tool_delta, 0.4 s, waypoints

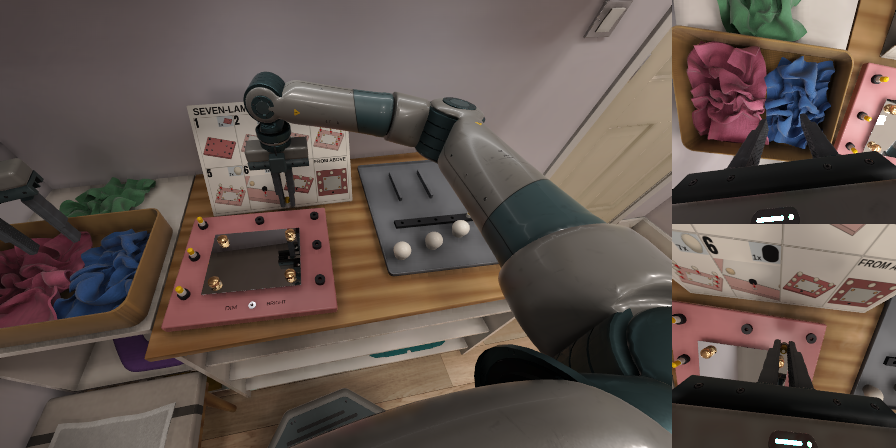R -124 467 481, 1 100 -1, 99 -1 13, 14. L -569 417 313, 0 100 0, 90 0 43, 60. Base. Head -19 49. Camera 572, 0 76 65, 100 0 0

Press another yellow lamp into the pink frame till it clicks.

R506416521501501500487 L500500500500500500500
